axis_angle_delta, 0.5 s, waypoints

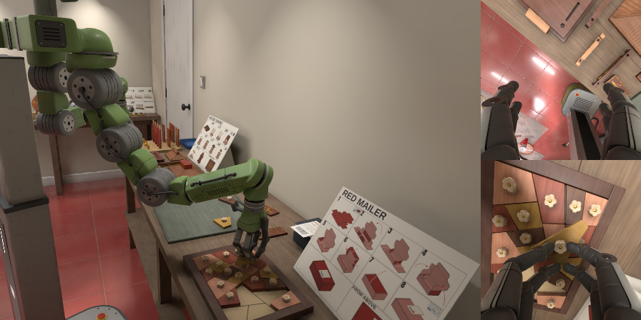R 340 -598 73, 0 1 -100, 100 0 0, 17, tips 18 -16 146, 18 16 146, -18 10 144, -18 -8 144. L 459 461 210, 0 0 -100, 34 -94 0, 126, tips 18 74 147, 18 -74 147, -18 -74 147, -18 74 147. Base. Camera -303 -1172 640, 68 67 -30, 71 -70 4

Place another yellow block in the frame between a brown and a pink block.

right position: -4.6 -10.7 -0.4; rotation: -0.01 0.01 -1.00 53.3; gripper: 0.2; thumb: 0.0 0.5 -0.2; index: 0.0 -0.7 -0.2; middle: 0.0 0.0 0.0; ring: 0.0 0.0 0.0
left position: 0.0 -0.1 0.0
base: 0.0 0.0 0.0
